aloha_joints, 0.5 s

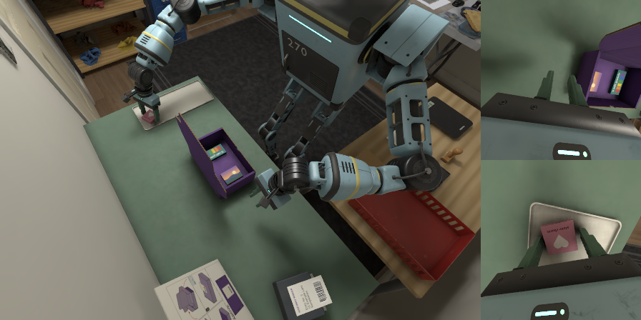R joints 102 39 -115 54 104 -49 -5, 622 -392 21, 17 6 -98, 31 -95 -1, 71. L joints 80 51 -68 100 66 -66 41, 557 240 124, 32 -25 -91, -13 -97 22, 28. Torso joints 444. Base. Camera 789 378 857, -35 -34 -87, -75 66 4
[1.394, 0.882, -1.180, 1.748, 1.157, -1.157, 0.717, 0.25, 1.772, 0.680, -2.009, 0.949, 1.818, -0.858, -0.094, 0.64, 0.444, 0.000, 0.000, 0.000]

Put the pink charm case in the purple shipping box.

[1.394, 0.882, -1.180, 1.747, 1.158, -1.156, 0.716, 0.25, 1.767, 0.677, -2.006, 0.942, 1.818, -0.856, -0.097, 0.60, 0.444, 0.000, 0.000, 0.000]
